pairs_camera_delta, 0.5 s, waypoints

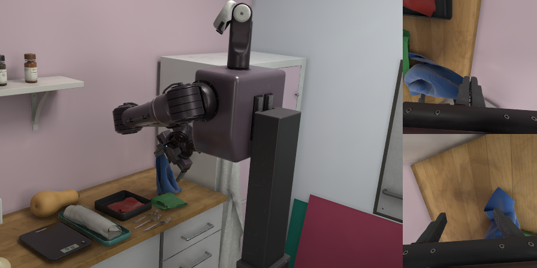R -136 180 2060, -44 72 54, 56 69 -46, 85. L -191 85 1918, -57 43 71, -47 -87 15, 2. Base. Camera 1708, 6 -96 -27

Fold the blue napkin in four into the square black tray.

R: position x=+5 y=+5 z=+0 rotation rx=-5.7 ry=+11.0 rz=+4.5 grip=-15 | L: position x=+0 y=+0 z=+0 grip=+1 | base forward=+0 left=+0 turn_left=+0.0
